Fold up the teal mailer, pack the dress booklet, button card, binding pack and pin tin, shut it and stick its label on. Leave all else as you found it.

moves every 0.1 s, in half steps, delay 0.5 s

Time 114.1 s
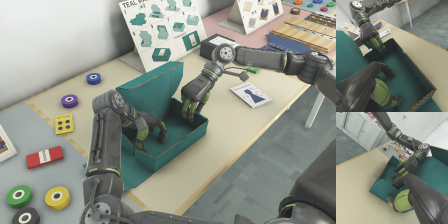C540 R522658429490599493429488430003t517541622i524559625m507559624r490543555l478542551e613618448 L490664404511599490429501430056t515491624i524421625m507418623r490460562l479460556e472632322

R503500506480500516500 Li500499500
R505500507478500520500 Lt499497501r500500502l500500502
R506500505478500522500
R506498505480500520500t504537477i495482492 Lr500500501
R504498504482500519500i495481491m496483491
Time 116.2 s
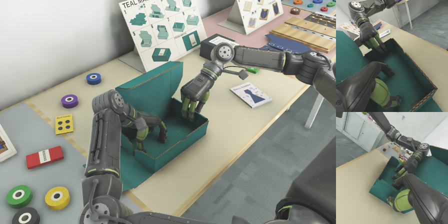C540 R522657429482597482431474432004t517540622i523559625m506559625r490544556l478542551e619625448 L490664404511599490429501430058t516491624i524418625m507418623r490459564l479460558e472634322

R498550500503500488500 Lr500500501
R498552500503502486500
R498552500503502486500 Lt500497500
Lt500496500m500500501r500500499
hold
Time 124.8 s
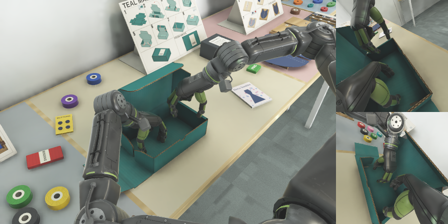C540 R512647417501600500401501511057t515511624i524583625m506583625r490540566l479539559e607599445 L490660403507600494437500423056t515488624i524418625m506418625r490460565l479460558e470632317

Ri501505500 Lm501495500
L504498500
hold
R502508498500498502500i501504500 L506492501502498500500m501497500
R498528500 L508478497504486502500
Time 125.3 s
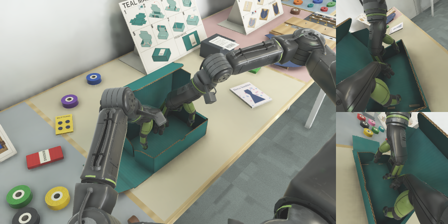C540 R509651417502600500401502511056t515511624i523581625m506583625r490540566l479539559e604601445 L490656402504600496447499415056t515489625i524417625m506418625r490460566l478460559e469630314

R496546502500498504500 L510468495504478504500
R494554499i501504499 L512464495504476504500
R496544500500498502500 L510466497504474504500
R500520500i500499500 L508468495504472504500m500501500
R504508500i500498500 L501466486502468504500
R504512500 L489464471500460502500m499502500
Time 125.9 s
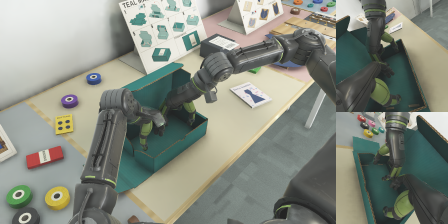C540 R509654417501600501401501510057t515511624i523582626m506583625r490540566l479539559e604603445 L490655402503600497451499413057t515489625i524417625m506418625r490460566l478460559e468630312

R502522500i500498500 L468466453500454500500
R502528498 L446478435500456500500
R504534498 L430488426502460496500
R504534500t501502501 L426498427507460491500
L427504435511458485500
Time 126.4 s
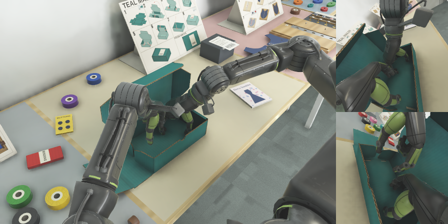C540 R508663417499600500400499509058t515511624i524585625m506583625r490540566l479539559e603608446 L491646400500600500476500403058t515489625i524417625m507416625r490460566l478460559e467625309

L431508446518456478500
Rt502504501i500501501m501502501 L434512452522454474500
L436514452524454474500
Rt502505501 L442518453526452476500
Rt503505501i500502500m500502501 L450526453528450480500
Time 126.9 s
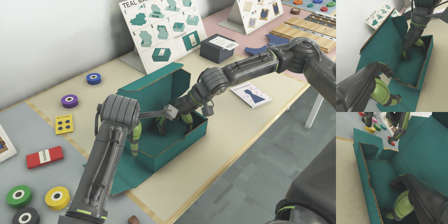C540 R507664417499600501400499509059t514508624i524582625m506582625r490540566l479539559e602609445 L475641381504600505521504402057t515489625i524417625m506417625r490460566l478460559e467623283

Rt503506501 L458534454525450484500
L466544457523452488500
Rt504506501i500502500m500502501 L475550464519460490500
L484554476513472493500
Rt503504500i500499500m500499500 L491544489508484497500
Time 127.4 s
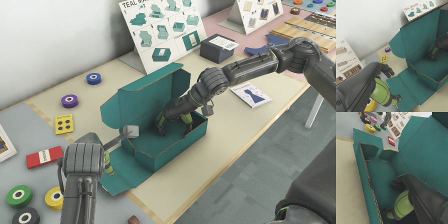C540 R507664417499600501400499509059t514509624i524582626m507582625r490540566l479539559e602609445 L458645368519592534563515424057t515489625i524417625m506417625r490460566l478460559e476621257

R506536503t502508500i500495500m500496500r500501498l500500499 L496524500
Rt502515499i500492500m500493499r500500497l500500497
R508536503498500500500t502518498i499491499m500492498
Rt502516499i500493500m500495499r500500497
Rt502513499i500494499m500501500r500500497l501501498
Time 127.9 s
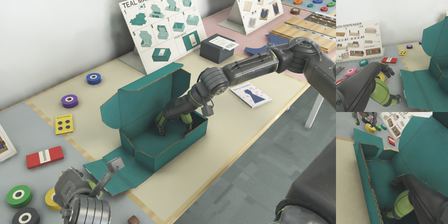C540 R507664417499600501400499509059t513509625i524584626m506583625r490540566l479539559e602609445 L450656359511583554586519452057t515489625i524417625m506417625r490460566l478460559e483616247

Rt502509500i500498500m500503501l501501498
Rt502507500m500504501r500500497l500501498
Rt502505500i500499500r500501498l500500498 L495502506
Rt502505500i500500501m500503500l500500499 L493502505
Rt502504500i500501500r500501501l500500501 L495502506
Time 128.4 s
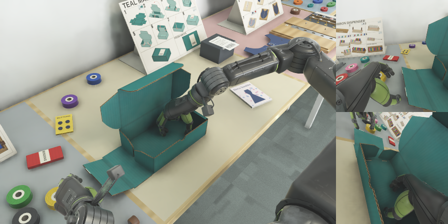C540 R508664417499600500400499509053t513511624i523581625m506576624r490540562l479539556e602609445 L450658358510582556587520455057t515489625i524417625m506417625r490460566l478460559e483616247

Rt502504501m500503501r500501502l500500502
Rt502503501r500500503l500499503
hold
Ri500502501m500502501r500500502l501499502 L500502504
L504510504498498498500
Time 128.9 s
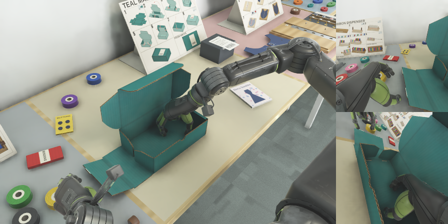C540 R507664417499600500400499509055t513510624i523580625m506579625r490541559l479540553e602610445 L449659359510582556587520455057t515489625i524417625m506417625r490460566l478460559e483616247

Rr499500502 L508518505498496498500
Rl500500501 L507520507
Rt502502500 L507516509
L509510513498502498500
L511504517496502496500
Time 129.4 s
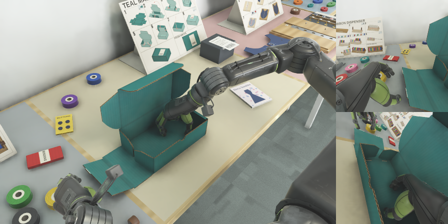C540 R507664417499600500400499509056t513509624i523580625m506580625r491541563l479539557e602609445 L449659359510582556587520455057t515489625i524417625m506417625r490460566l478460559e482616247

L510496519494504495500
L510486521494504495500t500501499
L512482521497504494500
L516486524497504494500
L518496524t501501500
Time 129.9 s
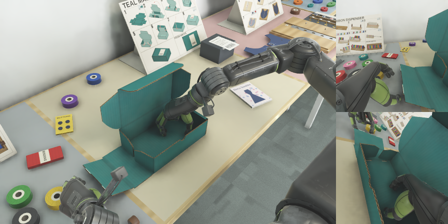C540 R507664417499600500400499509056t513509624i523580625m506580625r490541564l479539558e602610446 L452663360511583555588518456056t515488625i524417625m506417625r490460566l478460559e481618249

L522508526
L522516526
L520516524500500500500t502501501e490510517
L518514522e491504515
L516506520e493508515
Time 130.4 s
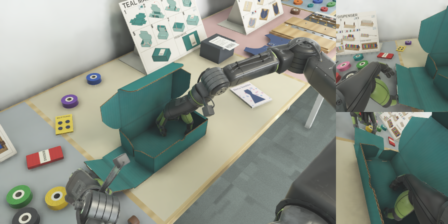C540 R507664417499600500400499509056t513509624i523580625m506580625r490541564l479539558e603610446 L456659365517584552587512452057t513489624i524417625m506417625r490460566l478460559e478621253

L509496515t501499500
L505486510
L501478506
L501476506t501499500
L501480506
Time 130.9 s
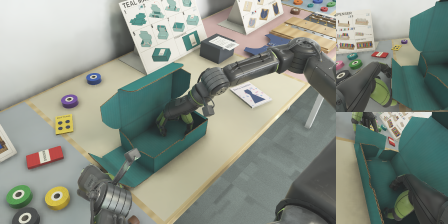C540 R507664417498600500400498509056t513509624i523580625m506580625r490541564l479539558e603610446 L461663370518584552587512452059t515491625i524417625m506417625r490460566l478460559e476624257

L503480508
L503480510
L505482510
L505484510
L505484510500504502500
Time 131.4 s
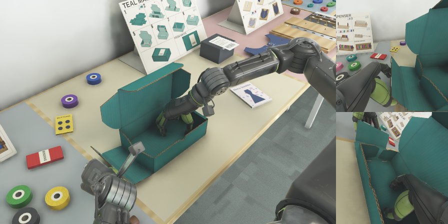C540 R507664417498600500400498509056t513509624i523580625m506580625r490541564l479539558e603610446 L463658372518584552587512452058t515490625i524417625m506417625r490460566l478460559e475624259

L505488508499516506500
L503492508501532512500
L503492508503544516500
L507490511502552518500
L509488513504554520500t499500500
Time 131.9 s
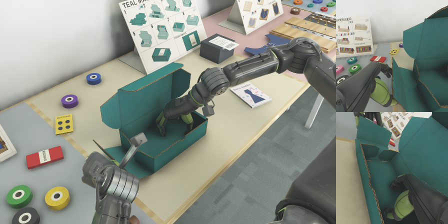C540 R507664417498600500400498509056t513509624i523580625m506580625r490541564l479539558e603610446 L464653373517584551587512451057t514489625i524417625m506417625r490460566l478460559e474624260

L511486515504554522500
L511486515504556522500i501502500
L511484517506556521500
L514484519508556521500
L518488520508556521500i501500501
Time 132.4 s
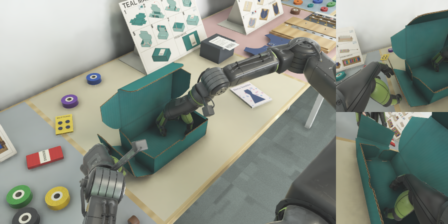C540 R507664417498600500400498509056t513509624i523580625m506580625r490541564l479539558e603610446 L466650375523586545561523424058t516489625i523416625m506417625r490460566l478460559e475623259

L520492524510556519500
L522494526513554517500i501499501
L520496524511546515500i501499500e488520547
L516498522509538513500e490514541
L514502519509532509500e492514539
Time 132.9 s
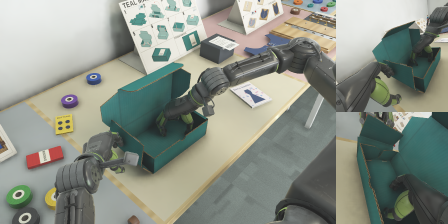C540 R507664417498600500400498509056t513509624i523580625m506580625r490541564l479539558e603610446 L469646378526588539516535408056t515489625i523418625m506417625r490460566l478460559e473625264

L514508519507530507500e494516540
L516512524507532509500i501498500e494514548
L520512526509534509500i501499499
L520512526509532507500i500498499
L514512521507526507500
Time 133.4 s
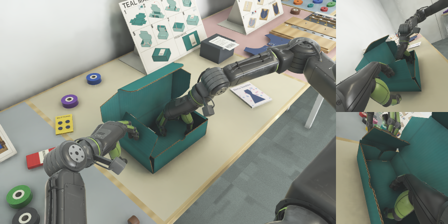C540 R507664417498600500400498509056t513509624i523580625m506580625r490541564l479539558e603610446 L475645383529589535466544417056t515489625i524418626m506417625r490460566l478460559e469632279

L509508513504516504500
Lm501498501
Li500501501
Lm501497501
L500504504t500496500i500506501m500504501
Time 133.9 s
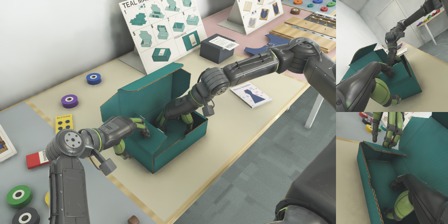C540 R507664417498600500400498509056t513509624i523580625m506580625r490541564l479539558e603610446 L480647389533588534441548435056t515489625i525417625m506419625r490460566l478460559e468636292

L505508510496498502500
L509514515494498503500t500496500i500505500m500505500
L509518517492498505500t500496500i500506500m500505500
L509518515489500509500t500496500i500506500m500505500
L507518511487500513500t500496500i500507500
L505520508485500515500t500496500i500504500m500498501
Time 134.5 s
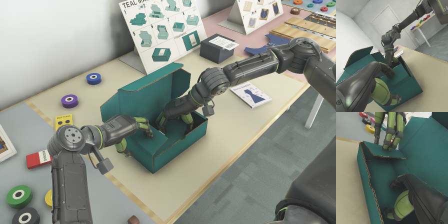C540 R507664417498600500400498509056t513509624i523580625m506580625r490541564l479539558e603610446 L481647390533588533437547439051t515486625i524421626m506421625r490460566l478460559e468636293

L503522506485498515500t500495500i500500499
L500520504483498515500t500495500m500497500
L498518502482500519500t500493499i499506499m500506499
L498516502480500520500t500495499r500500499l501500499
L498514502480500520500i499508500r500500498
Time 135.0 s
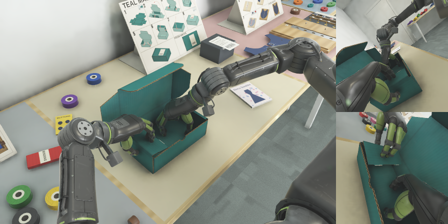C540 R507664417498600500400498509056t513509624i523580625m506580625r490541564l479539558e603610446 L483651392526593526434537435039t515482625i524429626m506427625r490460566l478460559e468635296

L498512502480500520500t500496499m500504499
L498508502480500518500t500496499l500500499
L496508502480500518500t500496499i500503499m500503499r500500499e498472522
L496508500480500518500m500502500e500476524
L494506497482500517500i500503500e500480520
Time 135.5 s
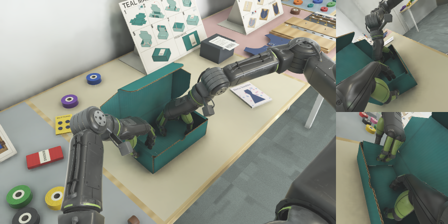C540 R507664417498600500400498509056t513509623i523580625m506580625r490541564l479539558e603610446 L483656392509599508429512430028t515475624i523434625m506430625r490460565l479460558e467630302

L494508497489500513500t500498500
L492508497491500507500
L494508497t500499500
hold
L494510495
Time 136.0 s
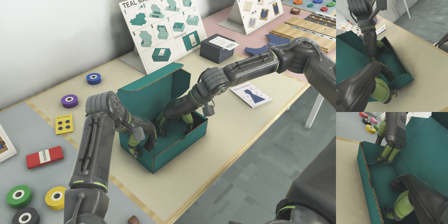C540 R508664417498600500400498509056t513510623i523580625m506581625r490541564l479539558e602610445 L482657391492599491429488430022t515471623i524435625m506433624r490460563l479460557e467624309

L495510493
L495508493
hold
hold
hold
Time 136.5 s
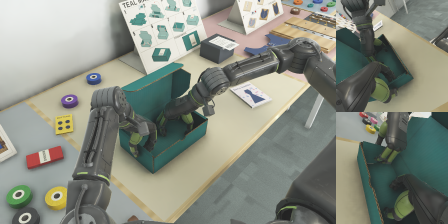C540 R508664417498600500400498509056t513510623i523581625m506581625r490541564l479539558e602610445 L482657391489599488430483431021t516470623i524435625m506433624r490460563l479460557e467623310

L494508495500500500500
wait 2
R498500502500500500500 L498500502500500500500
hold
Lt500498500i500505499m500502500
Lt500495499m500503499l500500499
